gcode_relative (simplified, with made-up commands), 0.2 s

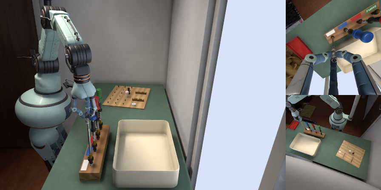R 322 -483 320, 3 3 -100, 86 51 4, 10, tips 0 -12 146, 12 8 146, -11 7 146. Base. Camera 525 -1290 776, 3 91 -41, 100 -2 3

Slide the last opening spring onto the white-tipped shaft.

G91 G1 X-1.1 Y-0.5 Z-4.6 A0.2 B-0.6 C0.0 S0.0
